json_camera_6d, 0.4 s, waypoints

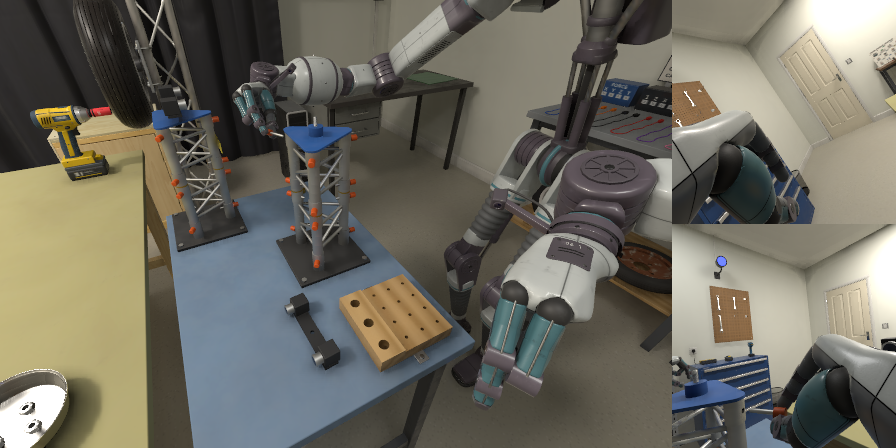R -168 -228 749, 39 90 -22, -52 1 -86, 1, tips 22 42 153, 24 72 155, 9 56 79. L 155 156 307, -36 93 13, 52 8 85, 10, tips 21 -36 153, 23 -80 155, 8 -54 93. Base. Camera 1283, -1 -80 -60
{"right": {"position": [-0.168, -0.228, 0.749], "rotation": [0.764, -0.445, -0.467, -0.516, 0.013, -0.856], "gripper": 0.001, "thumb": [0.022, 0.042, 0.153], "index": [0.024, 0.072, 0.155], "middle": [0.009, 0.056, 0.079]}, "left": {"position": [0.155, 0.156, 0.307], "rotation": [-0.777, -0.372, 0.507, 0.519, 0.076, 0.851], "gripper": 0.010, "thumb": [0.021, -0.036, 0.153], "index": [0.023, -0.080, 0.155], "middle": [0.008, -0.054, 0.093]}, "base": [0.000, 0.000, 0.000]}

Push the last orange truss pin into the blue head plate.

{"right": {"position": [-0.165, -0.226, 0.747], "rotation": [0.765, -0.440, -0.470, -0.515, 0.018, -0.857], "gripper": 0.000, "thumb": [0.024, 0.050, 0.151], "index": [0.025, 0.064, 0.153], "middle": [0.009, 0.056, 0.079]}, "left": {"position": [0.154, 0.156, 0.307], "rotation": [-0.778, -0.371, 0.508, 0.520, 0.075, 0.851], "gripper": 0.011, "thumb": [0.021, -0.036, 0.153], "index": [0.023, -0.080, 0.155], "middle": [0.008, -0.054, 0.092]}, "base": [0.000, 0.000, 0.000]}
